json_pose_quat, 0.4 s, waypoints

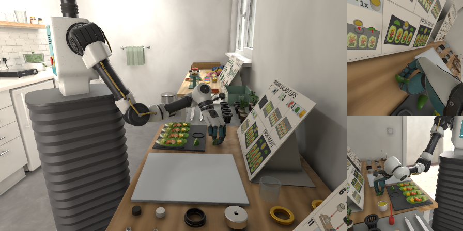R 451 -427 15, 1 0 -100, -13 -99 0, 15, tips 15 30 124, 24 59 126, 6 62 126, -10 41 61, -22 40 55. Base. Camera -183 -1079 434, 51 80 -32, 84 -54 -2
{"arm": {"position": [0.451, -0.427, 0.015], "rotation": [0.002, -0.998, 0.064, -0.005], "gripper": 0.015, "thumb": [0.015, 0.030, 0.124], "index": [0.024, 0.059, 0.126], "middle": [0.006, 0.062, 0.126], "ring": [-0.010, 0.041, 0.061], "little": [-0.022, 0.040, 0.055]}, "base": [0.000, 0.000, 0.000]}

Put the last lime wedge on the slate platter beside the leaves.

{"arm": {"position": [0.451, -0.427, 0.014], "rotation": [0.003, -0.996, 0.093, -0.003], "gripper": 0.001, "thumb": [0.016, 0.034, 0.123], "index": [0.024, 0.058, 0.126], "middle": [0.006, 0.060, 0.125], "ring": [-0.010, 0.040, 0.061], "little": [-0.021, 0.040, 0.055]}}
